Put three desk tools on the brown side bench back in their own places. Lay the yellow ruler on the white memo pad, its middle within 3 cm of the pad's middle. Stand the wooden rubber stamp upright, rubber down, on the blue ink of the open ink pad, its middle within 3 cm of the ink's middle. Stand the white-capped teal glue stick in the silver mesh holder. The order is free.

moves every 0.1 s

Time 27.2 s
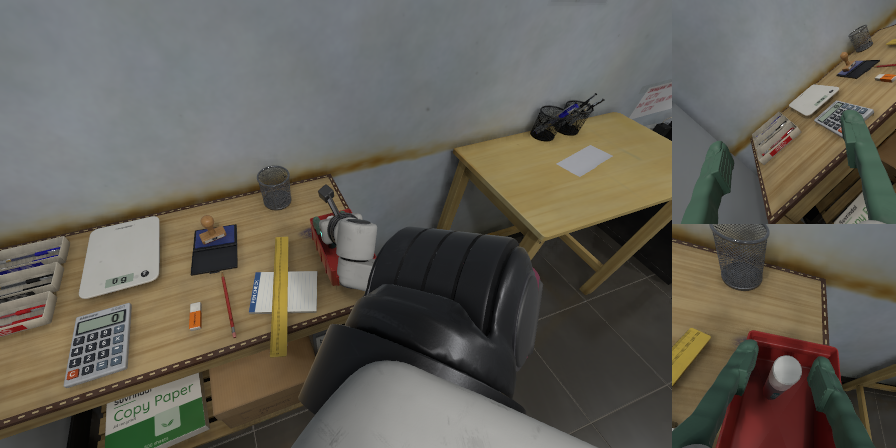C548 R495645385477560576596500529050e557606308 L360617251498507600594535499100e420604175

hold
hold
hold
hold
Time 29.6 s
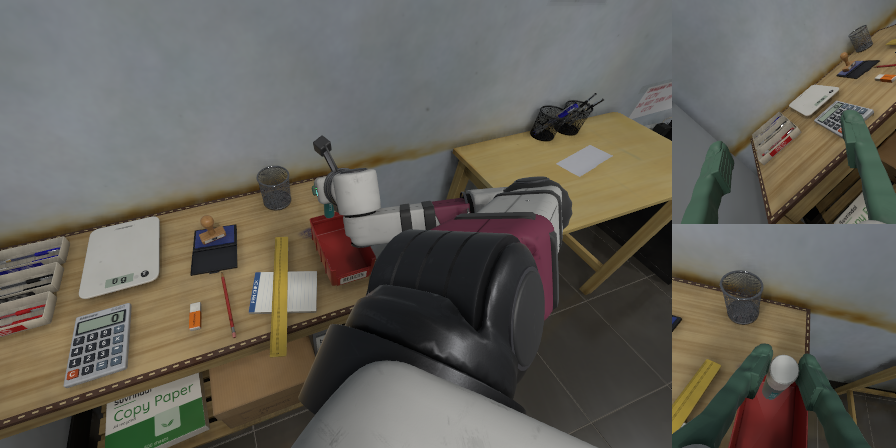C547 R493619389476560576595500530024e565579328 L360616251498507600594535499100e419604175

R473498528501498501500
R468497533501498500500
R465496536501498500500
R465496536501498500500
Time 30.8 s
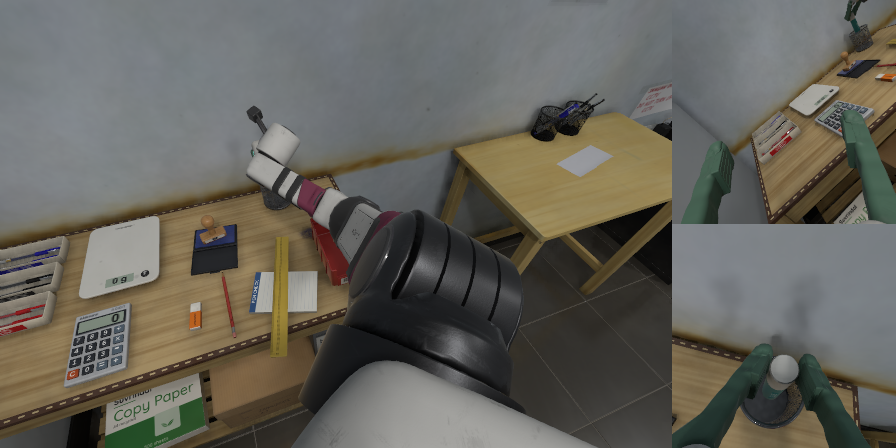C548 R455626428470560574593500537024e507597337 L360617250498507600594535499100e420604175

R501543499
R501540499
R500531499
R500521498500499500515
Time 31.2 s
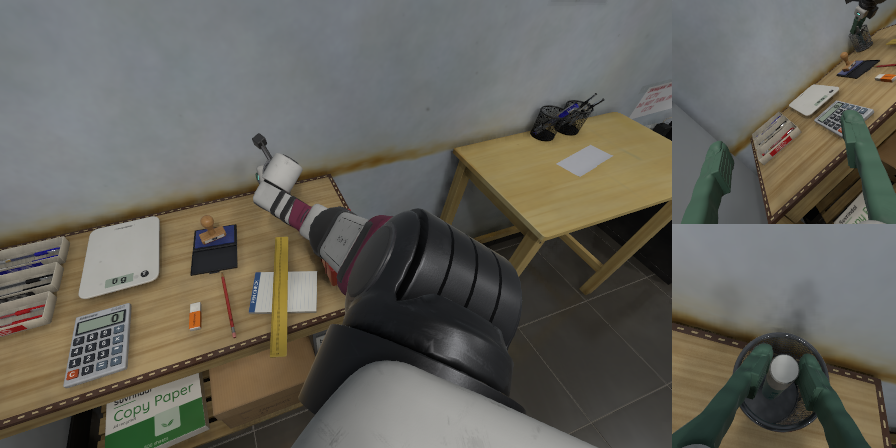C548 R455643428470560574593500537024e499599333 L360616250498507600594535499100e420604175

R501511498500499500511
R501503499
hold
hold
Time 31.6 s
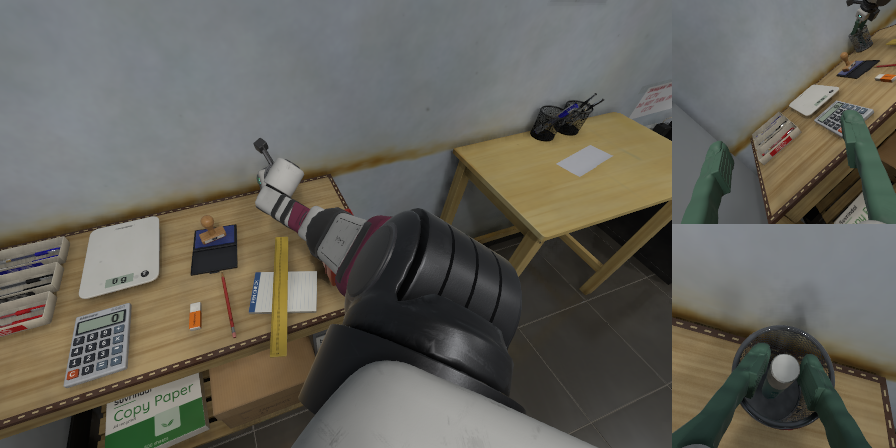C548 R455646427469560574593500538031e498599333 L360616250498507600594535499100e420604175

hold
hold
hold
hold
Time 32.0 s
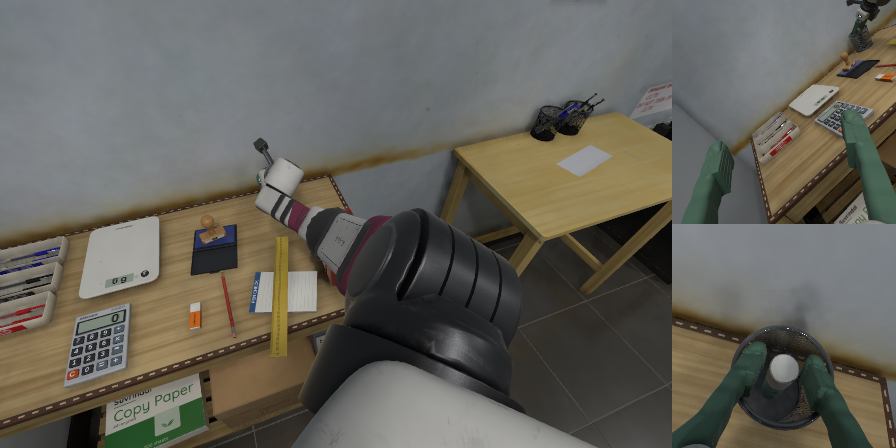C548 R455646427469560574593500538035e498599333 L360617250498507600594535499100e420604175

R501489499
R502477497500501500513
R506470488
R509466479500500500529
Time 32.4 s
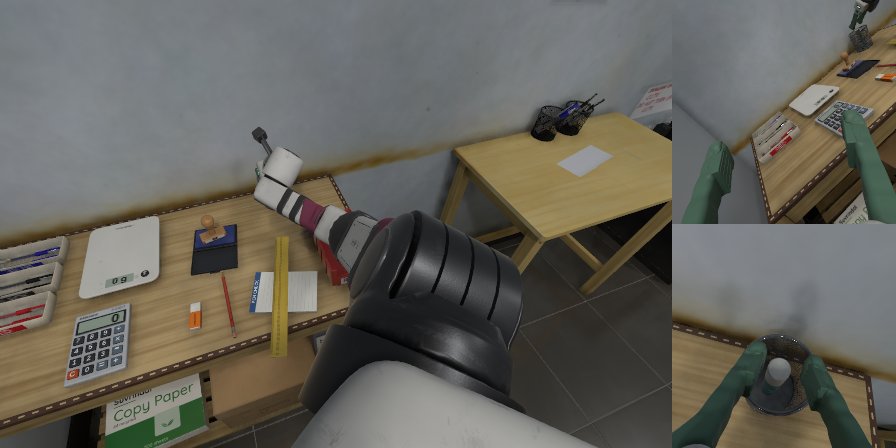C548 R457635423470560574593500537035e507601333 L360617250498507600594535499100e420604175

R511467473
R512470472499500500535
R510477477
R506484484
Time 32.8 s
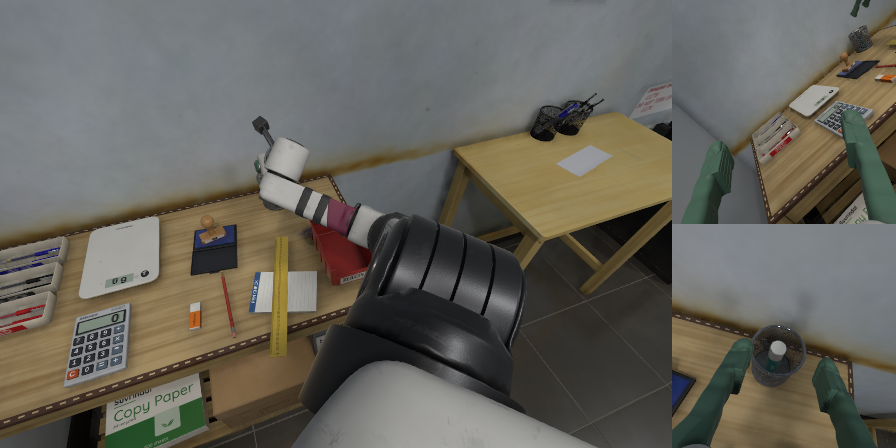C548 R461624414470560574593500537059e523602333 L360616251498507600594535499100e419604175

R503492493
R501498499
hold
hold
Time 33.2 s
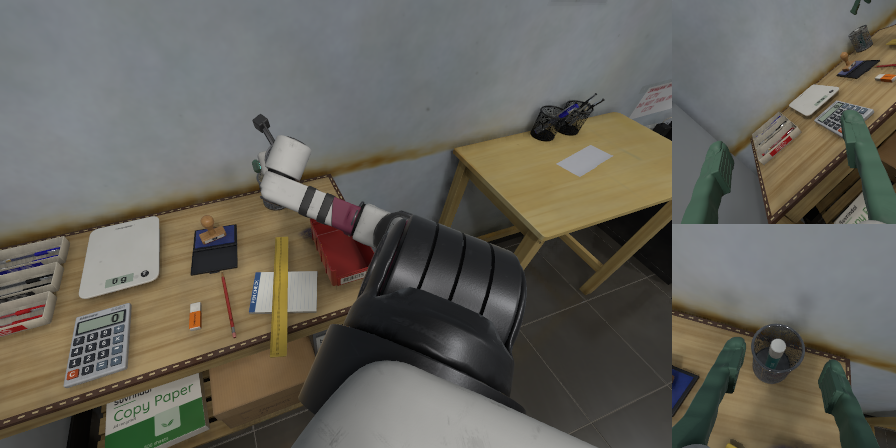C548 R462622412470560574593500537071e525601333 L360617250498507600594535499100e420604175

hold
hold
hold
hold
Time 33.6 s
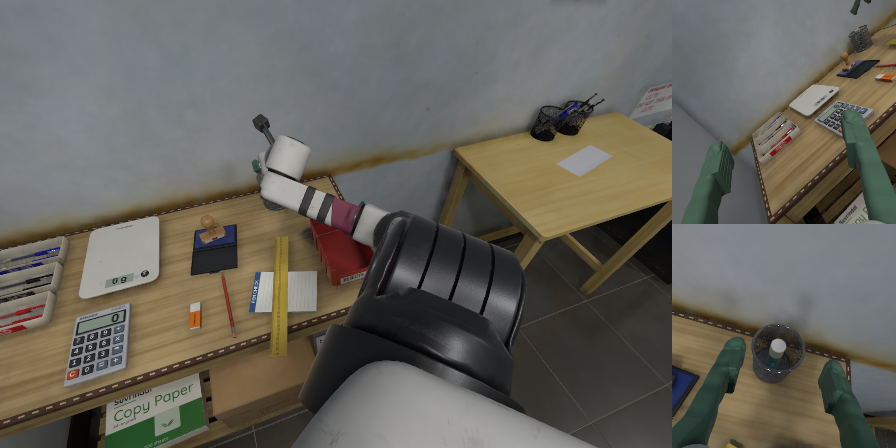C548 R462622412470560574593500537071e525601333 L360617250498507600594535499100e420604175

hold
hold
hold
hold
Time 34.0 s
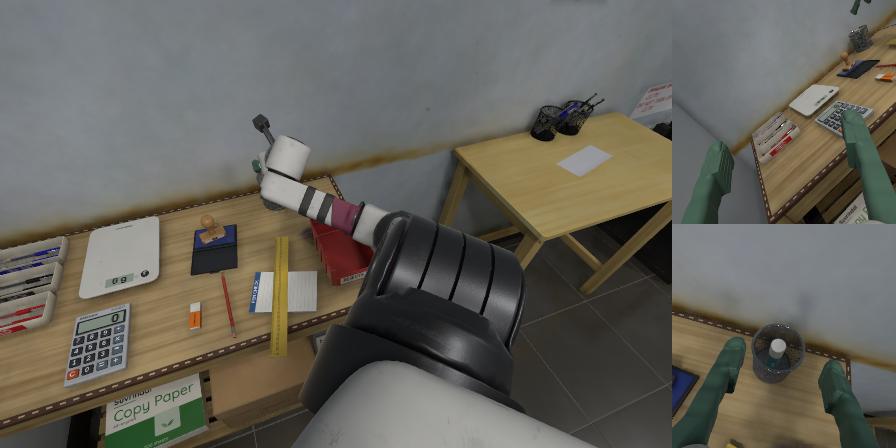C548 R462622412470560574593500537071e525601333 L360617250498507600594535499100e420604175

done
